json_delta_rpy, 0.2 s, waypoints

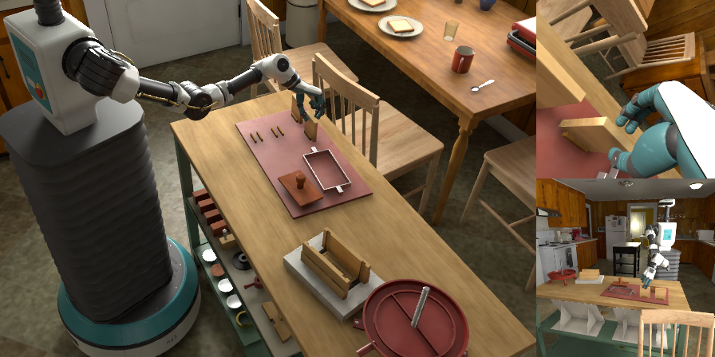R 652 -346 99, -14 -39 -91, 94 -34 0, 26, tips 15 26 124, 23 67 125, 6 66 126, -10 40 66, -22 39 60. Base. Camera -482 -1336 1244, 49 52 -69, 73 -68 1

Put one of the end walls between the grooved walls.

{"arm": {"position": {"x": 0.0, "y": 0.0, "z": -14.0}, "rotation": {"roll": 0.0, "pitch": -0.1, "yaw": 0.0}, "grip": 0.17, "thumb": {"thumb_x": 0.0, "thumb_y": 4.0, "thumb_z": 0.0}, "index": {"index_x": 0.0, "index_y": -5.1, "index_z": 0.0}, "middle": {"middle_x": 0.0, "middle_y": -6.1, "middle_z": 0.0}, "ring": {"ring_x": 0.0, "ring_y": 0.1, "ring_z": -0.1}, "little": {"little_x": 0.2, "little_y": 0.0, "little_z": 0.0}}, "base": {"forward": 1.0, "left": 0.2, "turn_left": 0.0}}
